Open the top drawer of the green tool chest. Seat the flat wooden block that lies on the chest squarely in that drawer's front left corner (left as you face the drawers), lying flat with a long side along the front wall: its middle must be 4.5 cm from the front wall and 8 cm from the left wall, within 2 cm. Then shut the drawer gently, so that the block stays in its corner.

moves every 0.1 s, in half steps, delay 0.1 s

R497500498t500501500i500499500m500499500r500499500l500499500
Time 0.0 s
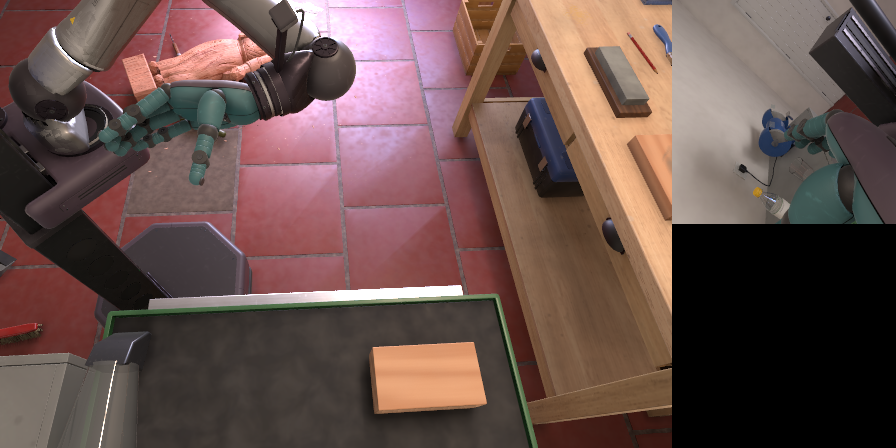C561 R451594322456511411410498544096t515488623i521606624m504606625r487607622l472604602e439589421

R502510501501498505500t500512501i500488501m500488500r500488500l500491505
R511528502502496513500t500511501i500487501l500492504
R526554506506490525500t500514501i500487501m500488500r500489500
R539580509509486536500t500513500i500488500m500488500r500488500l501489503
R549600511511482544500t500512500i500489500m500488500r500488500l500487502e530566527
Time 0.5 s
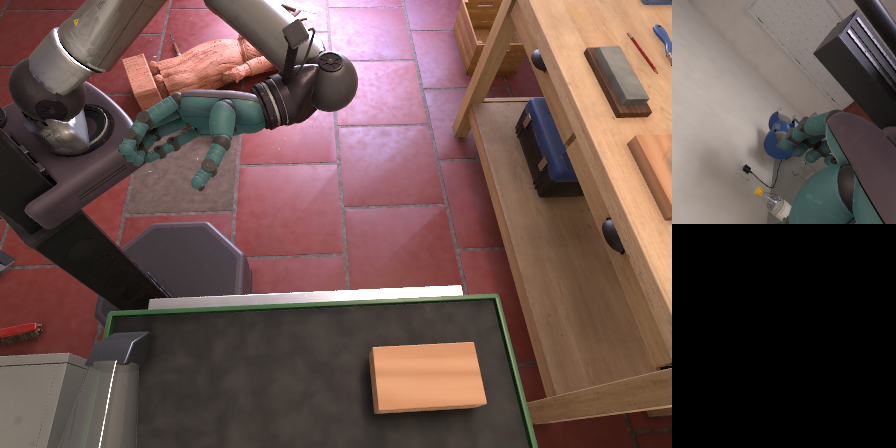C561 R453599322459509409409489541075t515502625i521591626m504593625r488593622l473593608e441591421

R554614511512480549500t500512500i500490500m500488500r500488500l500488501e532576528
R557620510512480554500t500505500i500499500m500499500r500494500l500496499e532584528
R558622512514478555500t501519497i500491499m500496499r500495500l500499499e529584526
R558622512514478555500t500499500i500499500m500499500
R558622512514478555500t501513498i500490499m500493499
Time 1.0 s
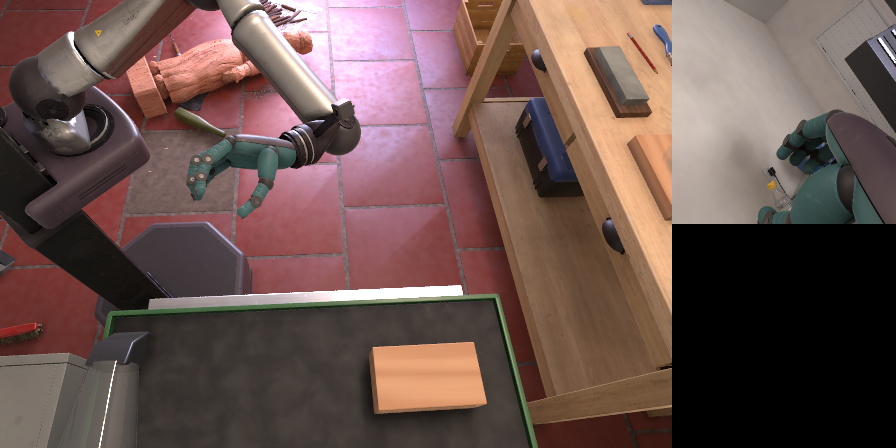C561 R466623324470504405415454525043t515521624i521577625m504581625r488579622l473581609e447606427

R557622513514478555500t499494501i500501500m500497500
R558622512512478554500e517588515
R560622513514478555500e512586514
R560622513514478555500t500497500e508584514
R558622512514478555500e506580510
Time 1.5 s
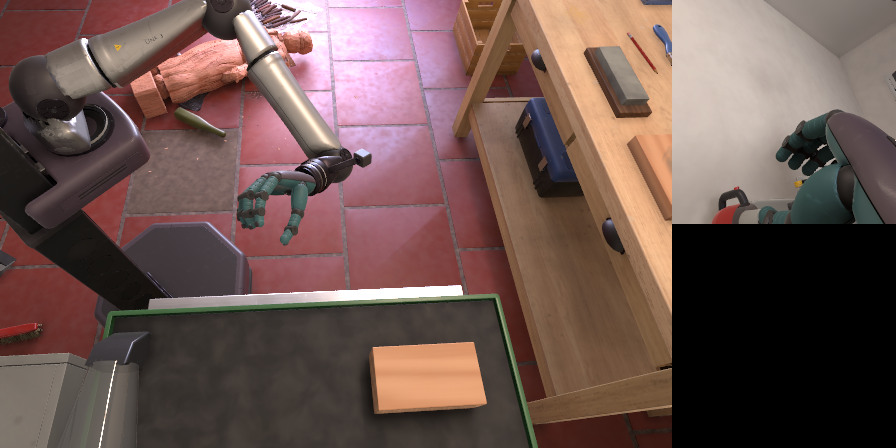C561 R480648327483504401438422508045t515517624i521577625m504577625r488578622l473580609e451624430

R558620512514478555500
R558620512514478555500
R560620513514478555500
R557616510512478554500e499572502
R554610511511480551500
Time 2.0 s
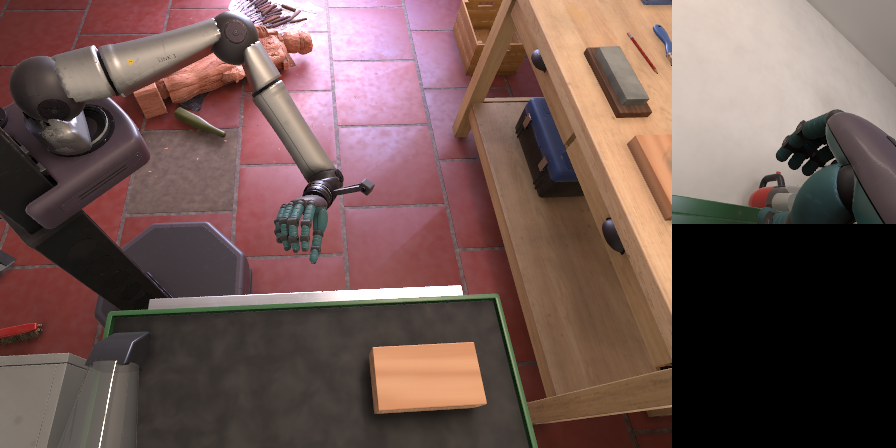C561 R493673329496509401473404492046t515517624i521577625m504577625r488578622l473580609e452639431

R546592509509482543500
R535572507508486533500
R523546504506490522500
R511524502
hold
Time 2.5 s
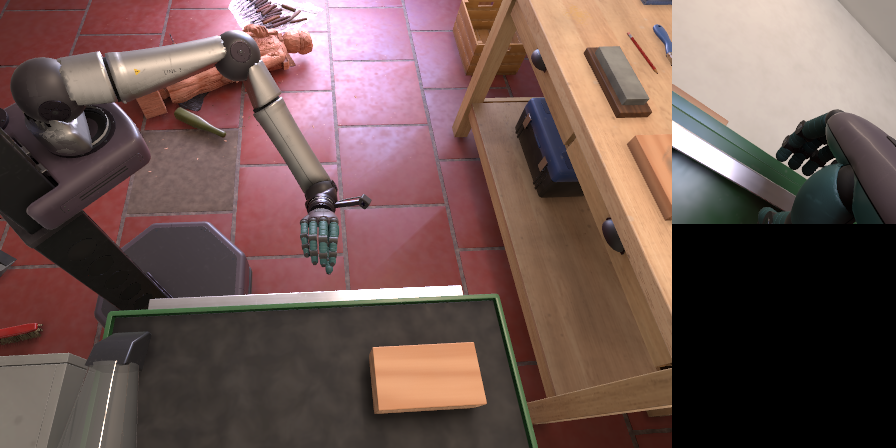C561 R502690331503515401499401485046t515517624i521577625m504577625r488578622l473580609e451649431

hold
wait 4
R496496500
hold
hold
hold
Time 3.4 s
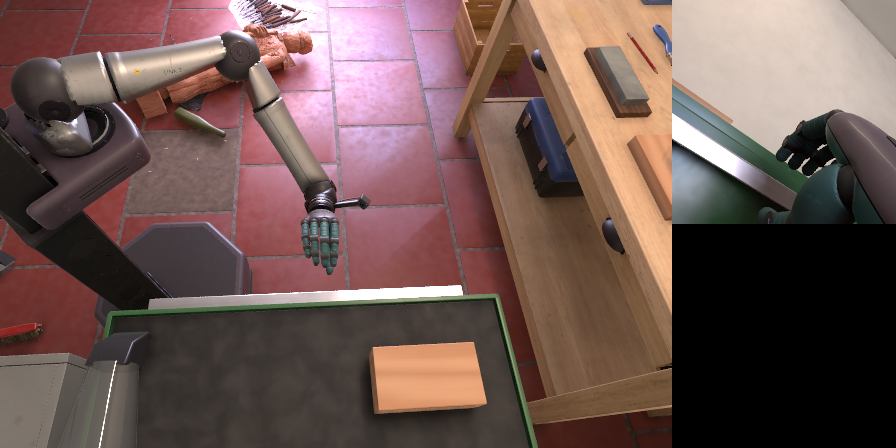C561 R502690331503515401501401485046t515517624i521577625m504577625r488578622l473580609e451650431

R495498497
R490498485
R484498472498500499500
R480498460
R476498455496500500500
R475496452496500500500e505516484
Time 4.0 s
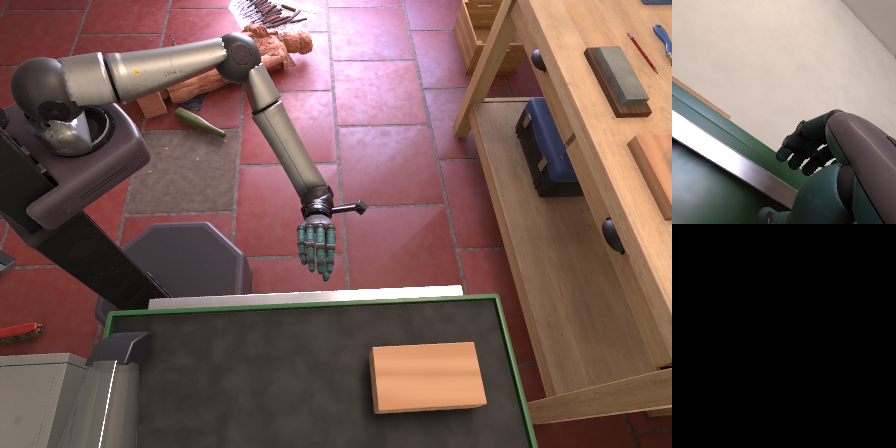C561 R499690326503515401500401485046t515517624i521577625m504577625r488578622l473580609e452650430

R475496452496500500500e502518485
R475494452496500500500
R473496451
R476498455496500500500
R479496462
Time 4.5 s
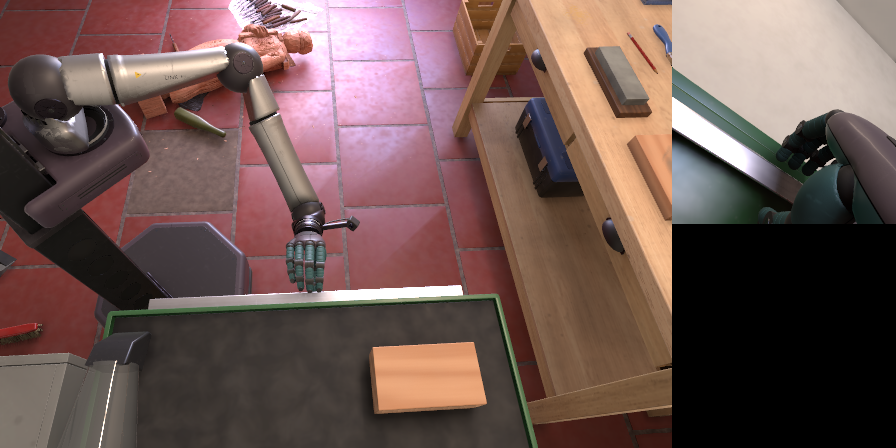C561 R494690317503512401500401488046t515517624i521577625m504577625r488578622l473580609e453653426

R485498475
R490498485
hold
hold
hold
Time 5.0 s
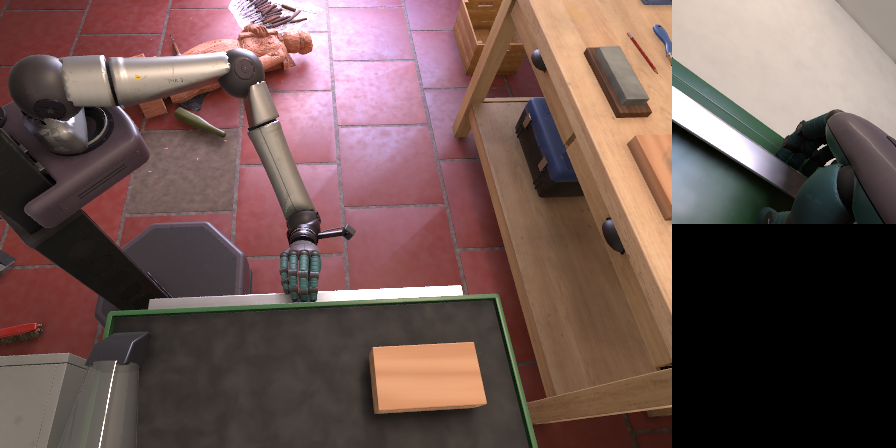C561 R492689312503510401500401490046t515517624i521577625m504577625r488578622l473580609e454655424

Rt500505500i500495500m500496500r500495500l500495500
hold
Ri500495500m500496500r500495500l500495500
Rt500504500i500496500m500496500r500495500l500495500
Ri500496500m500496500r500495500l500495500
Rt500503500i500496500m500496500r500495500l500495500
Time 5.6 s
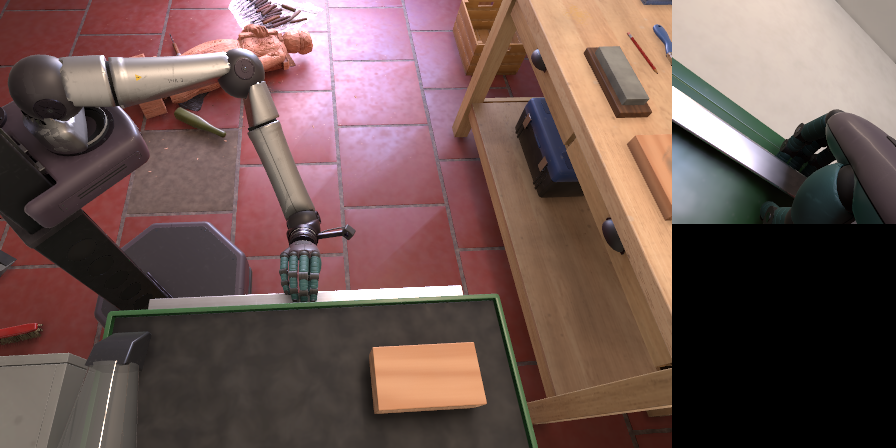C561 R492689312503510401500401490034t515522624i521571625m504572625r488571622l473573609e454655424

Rt500504500i500495500m500496500r500495500l500495500
Ri500501500m500496500r500499500l500495500
Rt500504500m500501500l500495500
Rt500504500l500495500
Rt500504500l500501500
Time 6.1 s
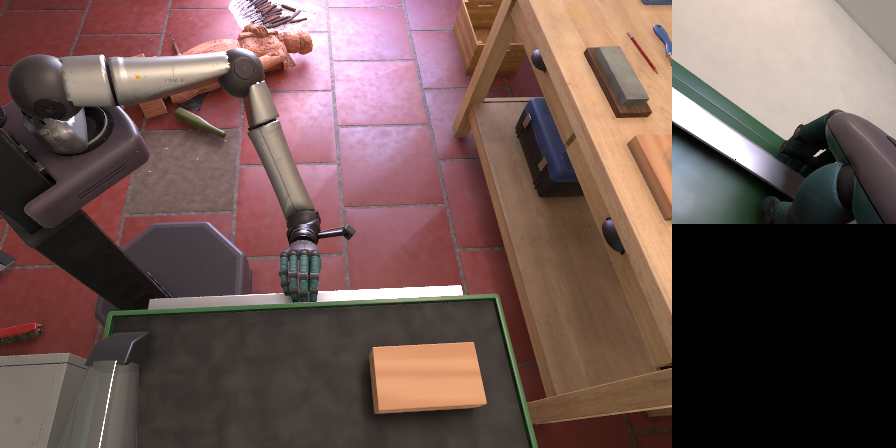C561 R492689312503510401500401490027t515527624i521570625m504569625r487569622l472566609e454654424

Rt500504500l500501500
Rt500504500
Rt500504500
Rt500504500
Rt500503500
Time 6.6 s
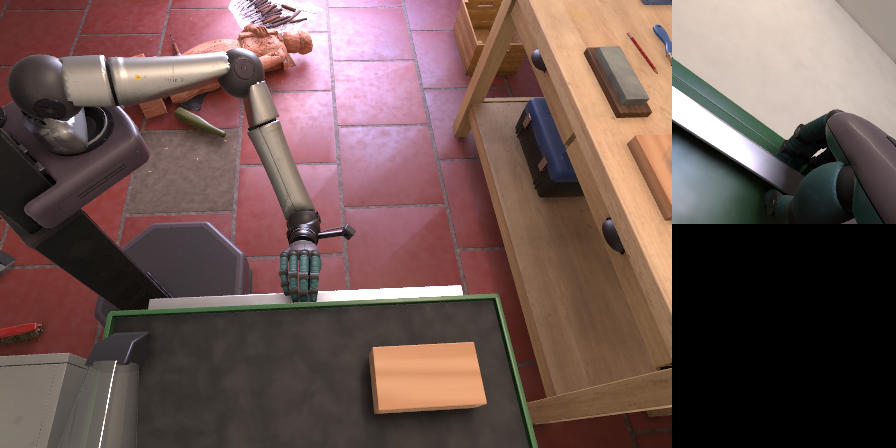C561 R492689312503510401500401490022t515533624i521570625m504570625r487569622l472567609e454654424

Rt500503500
Rt501509497i500494499m500497499r500497499l500499500
Rt503524489i499485496m500493498r500495499l500498500
Rt505536479i499478493m500489496r500493498l500497500
Rt504535480i499479493m500489497
Rr501493498
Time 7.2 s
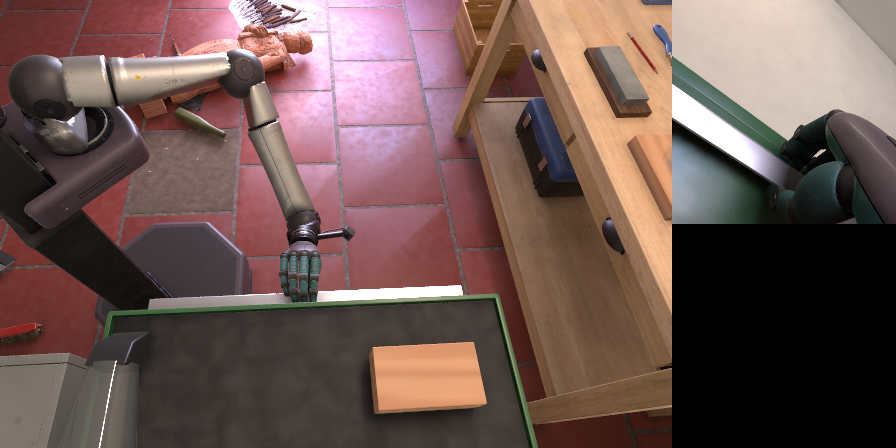C561 R492689312503510401501400490014t516539623i521568625m504568624r487568622l472567609e454655423

Rm501490497l501498499
Rt504533481i500479493
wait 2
R497498512
R498498520
R497498528
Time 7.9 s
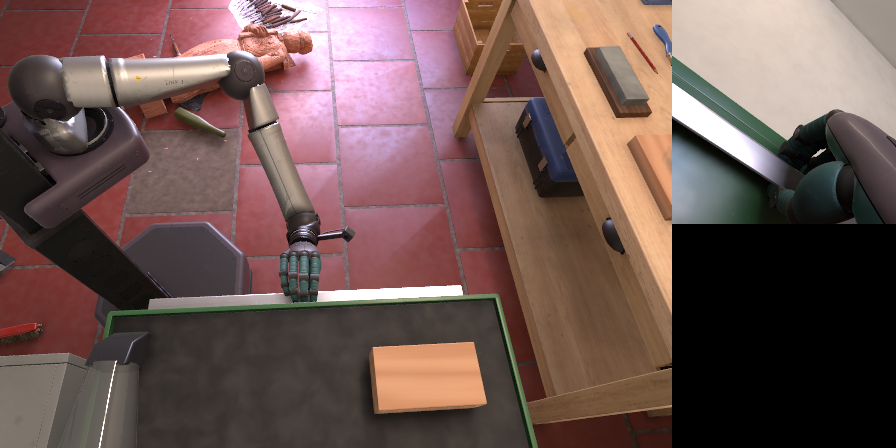C561 R492689312503509400501400491014t516539623i521568625m505568624r488568621l473567609e453655423

R497496536
R496496546
R496496558505500499500
R497496575508500498500
R495496586e477468558
